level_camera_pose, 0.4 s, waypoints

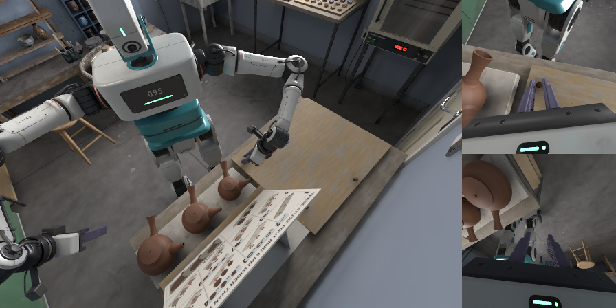R -487 640 147, -3 90 43, -100 1 -8, 45. L -4 800 485, -44 87 22, 44 0 90, 20. Base. Camera 836, -7 84 54, 100 9 0
R378660287497590543400501492045 L499700371456587522544500590020 B500500500

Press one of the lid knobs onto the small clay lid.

L499699371456587522544500590000
